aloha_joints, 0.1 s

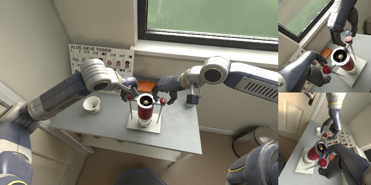R joints 66 94 -91 118 97 -50 -8, 402 -137 246, 0 0 -100, 53 85 0, 38, tips 15 21 125, 23 73 125, 6 73 125, -10 40 66, -21 40 59. L joints 28 66 -72 112 50 -85 36, 442 7 245, 0 0 -100, -80 60 0, 38, tips 15 -20 124, 24 -74 125, 6 -73 125, -10 -41 66, -21 -39 60. Torso joints 609. Base. Head -5 52. Camera 109 -8 683, 62 -5 -79, -9 -100 0
[0.489, 1.156, -1.253, 1.956, 0.871, -1.480, 0.621, 0.40, 0.015, -0.020, 0.124, 0.024, -0.074, 0.125, 0.006, -0.073, 0.125, -0.010, -0.041, 0.066, -0.021, -0.039, 0.060, 1.149, 1.634, -1.591, 2.064, 1.696, -0.876, -0.131, 0.39, 0.015, 0.021, 0.125, 0.023, 0.073, 0.125, 0.006, 0.073, 0.125, -0.010, 0.040, 0.066, -0.021, 0.040, 0.059, 0.609, 0.000, 0.000, 0.000, -0.089, 0.900]

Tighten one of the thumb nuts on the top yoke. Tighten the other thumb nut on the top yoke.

[0.491, 1.154, -1.254, 1.956, 0.871, -1.478, 0.619, 0.23, 0.015, -0.031, 0.124, 0.023, -0.063, 0.125, 0.006, -0.062, 0.125, -0.010, -0.041, 0.066, -0.021, -0.039, 0.060, 1.154, 1.633, -1.592, 2.072, 1.692, -0.875, -0.128, 0.25, 0.015, 0.027, 0.125, 0.023, 0.062, 0.125, 0.006, 0.062, 0.125, -0.010, 0.040, 0.065, -0.021, 0.039, 0.060, 0.609, 0.000, 0.000, 0.000, -0.089, 0.900]
